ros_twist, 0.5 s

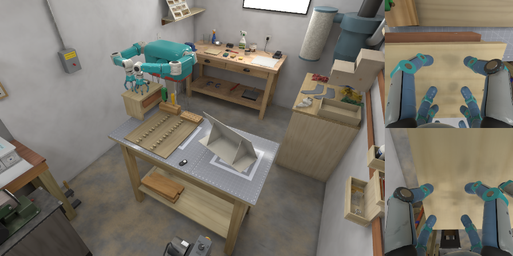R 475 -49 1205, 1 1 -100, 72 69 1, 66, tips 0 -40 124, 41 0 124, 0 39 123, -40 0 123. L 475 59 1203, 1 -1 -100, 72 69 0, 64, tips 0 39 123, 40 0 124, 0 -38 123, -39 0 123. Base. Camera 1641 1237 2123, -67 -39 -63, -51 86 0

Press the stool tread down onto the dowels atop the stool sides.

right_twist: {linear: {x: -0.246, y: -0.004, z: -0.002}, angular: {x: -0.01, y: 0.01, z: 0.00}}
right_gripper: {position: 0.064}
right_thumb: {thumb_x: 0.000, thumb_y: 0.002, thumb_z: 0.000}
right_index: {index_x: 0.000, index_y: 0.000, index_z: 0.000}
right_middle: {middle_x: 0.000, middle_y: 0.000, middle_z: 0.000}
right_ring: {ring_x: 0.000, ring_y: 0.000, ring_z: 0.000}
left_twist: {linear: {x: -0.247, y: 0.001, z: -0.006}, angular: {x: 0.00, y: 0.00, z: 0.00}}
left_gripper: {position: 0.064}
left_thumb: {thumb_x: 0.000, thumb_y: 0.000, thumb_z: 0.000}
left_index: {index_x: 0.000, index_y: 0.000, index_z: 0.000}
left_middle: {middle_x: 0.000, middle_y: 0.000, middle_z: 0.000}
left_ring: {ring_x: 0.000, ring_y: 0.000, ring_z: 0.000}
cmd_vel: {linear: {x: 0.000, y: 0.000}, angular: {z: 0.000}}
